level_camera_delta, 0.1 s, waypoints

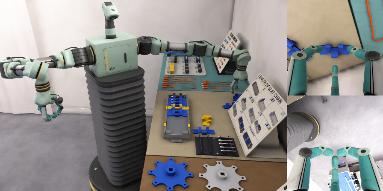R -449 593 960, 0 100 0, -85 0 -53, 12, tips 0 -14 132, 12 7 132, -12 7 133. L 613 756 1511, 0 100 0, 7 0 100, 72, tips 0 44 147, 38 -22 146, -38 -22 147. Base. Camera 807, -2 45 89, 100 4 0

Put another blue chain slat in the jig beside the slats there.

R499500500500501500501t500501500i501500500m500500500 L500501499500500500501t500500500i501499500m500500500 B500500499
